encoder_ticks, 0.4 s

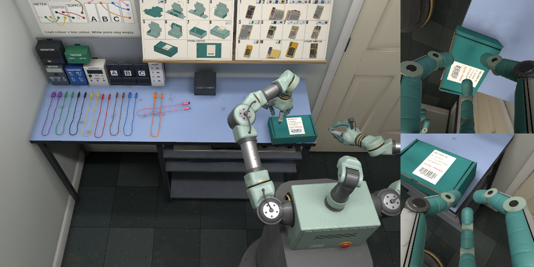R joints 107 65 -123 139 29 -49 -145, 504 -196 936, 76 42 -50, 21 -88 -43, 20, tips 0 -18 146, 16 9 146, -16 9 147. L joints 111 15 -104 75 -102 107 73, 559 65 993, 0 0 -100, 65 76 0, 41, tips 0 29 147, 25 -14 147, -24 -14 146. Torso joints 282. Base. Camera -507 485 2421, 57 -3 -82, -6 -100 -1
3264,2788,644,3624,2383,1496,398,20,0,-18,146,16,9,146,-16,9,147,3313,2219,867,2900,884,3261,2877,41,0,29,147,25,-14,147,-24,-14,146,282,0,0,2048

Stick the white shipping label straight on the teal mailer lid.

3347,2880,597,3643,2448,1559,278,78,0,-48,147,42,24,146,-42,25,147,3339,2382,870,3120,871,3248,2940,99,0,59,147,51,-29,147,-51,-30,146,282,0,0,2048
